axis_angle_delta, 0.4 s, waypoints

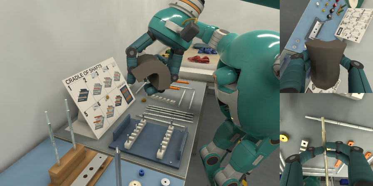R 447 -407 79, -20 2 -98, -26 -96 3, 3, tips 0 -13 130, 12 6 131, -12 6 131. L 616 407 411, 51 10 -86, 86 -4 50, 25, tips 0 22 146, 12 -20 147, -12 -20 147. Base. Camera 675 750 554, -14 -89 -43, -99 15 1

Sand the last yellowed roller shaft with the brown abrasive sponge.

right position: -1.2 -10.3 -1.4; rotation: -0.26 -0.60 -0.76 8.0; gripper: 0.0; thumb: 0.0 1.9 -1.4; index: 0.0 -1.4 -0.9; middle: 0.0 -1.7 -1.5
left position: 0.0 0.0 0.0; gripper: 2.1; thumb: 0.0 -0.2 0.0; index: 0.0 0.2 -0.1; middle: 0.0 0.2 -0.1
